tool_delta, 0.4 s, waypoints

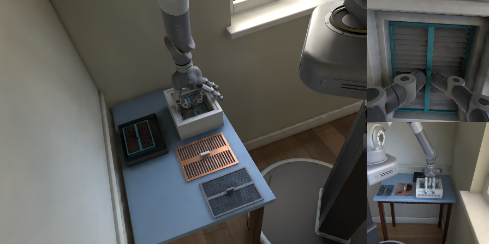R -91 735 771, -1 100 0, 95 1 30, 7, tips 0 -15 175, 30 123 159, 0 15 178, -30 116 164. Base. Camera 806, -12 73 67, 99 17 0

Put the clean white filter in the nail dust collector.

R500500500500500500523t500489500i500502498m500511500r500508493 B500500500
